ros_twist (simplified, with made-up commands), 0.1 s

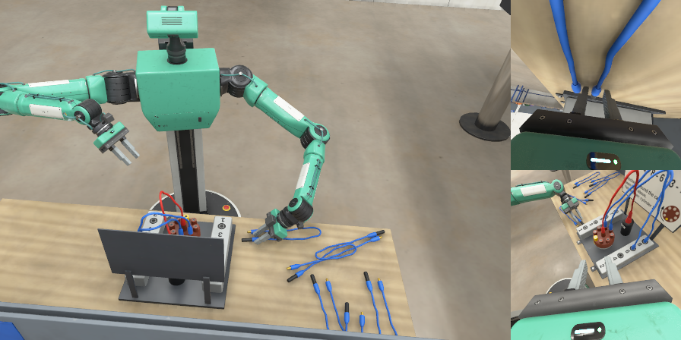R 467 -182 314, 43 60 -68, 81 -58 0, 34. L 638 241 20, -5 -71 -70, 100 -6 -1, 28. Base. Camera 1588 13 1219, -73 16 -66, 18 98 4

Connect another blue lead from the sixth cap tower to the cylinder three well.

right_twist: {linear: {x: 0.000, y: 0.000, z: 0.000}, angular: {x: 0.00, y: 0.00, z: 0.00}}
right_gripper: {position: 0.034}
left_twist: {linear: {x: 0.000, y: 0.000, z: 0.000}, angular: {x: 0.00, y: 0.00, z: 0.00}}
left_gripper: {position: 0.028}
cmd_vel: {linear: {x: 0.000, y: 0.000}, angular: {z: 0.00}}
